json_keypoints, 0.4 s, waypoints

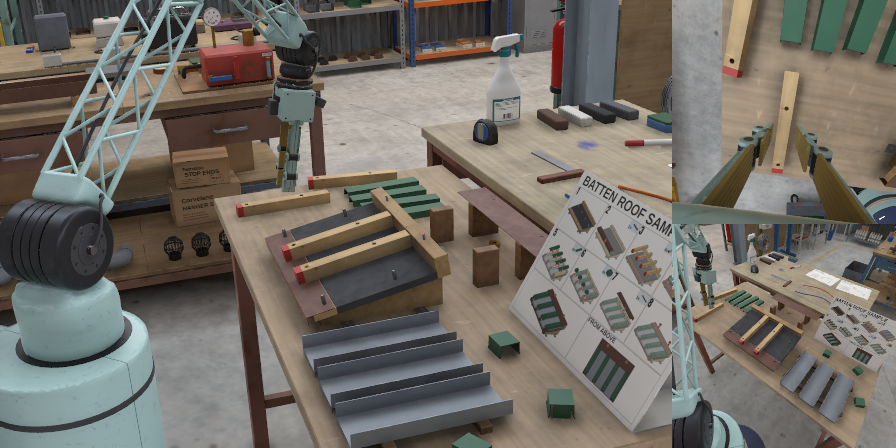R 870 80 71, -13 11 -98, -70 -72 1, 44. Base. Camera -902 -1069 816, 80 46 -38, 47 -88 -6
{"arm": {"points": [885.7, 67.0, 189.2, 891.9, 103.3, 70.6, 847.1, 57.4, 71.5]}, "base": [0.0, 0.0, 0.000]}

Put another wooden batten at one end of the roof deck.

{"arm": {"points": [879.0, 71.1, 141.2, 886.3, 109.1, 23.2, 841.5, 63.2, 23.1]}, "base": [-0.1, -0.1, 0.000]}
